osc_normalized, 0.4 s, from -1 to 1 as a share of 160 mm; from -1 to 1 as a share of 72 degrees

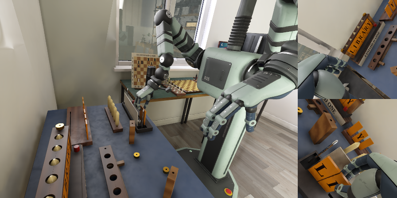R 438 -125 97, 1 -2 -100, 100 4 1, 15, tips 12 26 104, 19 54 105, 4 53 105, -9 35 49. L 474 356 309, 1 0 -100, -97 26 -1, 81, tips 13 10 103, 18 -89 104, 3 -89 105, -11 -90 102. Base. Camera 729 503 463, -42 -81 -41, -90 42 10

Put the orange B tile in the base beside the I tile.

[0.012, -0.004, 0.090, 0.000, 0.000, 0.000, 0.57, 0.000, 0.000, 0.000, 0.007, -0.010, 0.000, 0.006, -0.004, 0.001, 0.000, -0.006, 0.020, 0.000, 0.000, 0.000, 0.000, 0.000, 0.000, -1.00, 0.000, 0.000, 0.000, 0.000, 0.000, 0.000, 0.000, 0.000, 0.000, 0.000, 0.000, 0.000, 0.000, 0.000, 0.000]
